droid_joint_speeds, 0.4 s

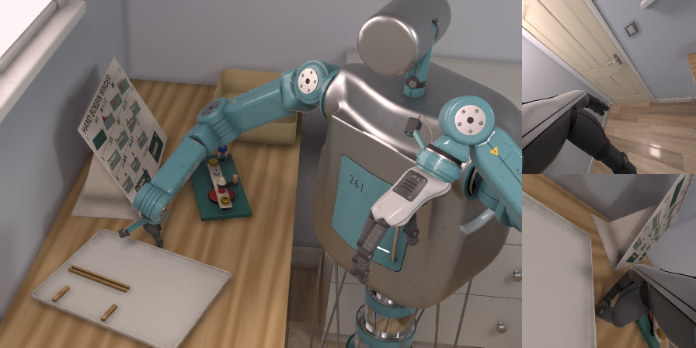R joints 29 54 -43 88 37 -110 125, 338 -479 15, -25 8 -97, -32 -95 0, 2, tips 16 34 124, 16 58 125, 6 44 69. L joints 107 55 -51 116 84 -111 54, 426 267 504, 0 0 -100, -100 0 0, 96, tips 15 12 123, 21 -106 124, 4 -106 125. Torso joints 343. Base. Camera 1133 766 1188, -56 -62 -55, -76 65 5

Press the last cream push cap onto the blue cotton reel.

[0.00, 0.02, 0.02, 0.05, 0.02, -0.03, 0.01, 1.00, 0.000, 0.000, 0.000, 0.000, 0.000, 0.000, 0.000, 0.000, -0.005, 0.00, 0.00, 0.00, 0.00, 0.00, 0.00, 0.00, 0.00, 0.000, 0.000, 0.000, 0.000, 0.000, 0.000, 0.000, 0.000, 0.000, 0.000, 0.000, 0.000, 0.000]
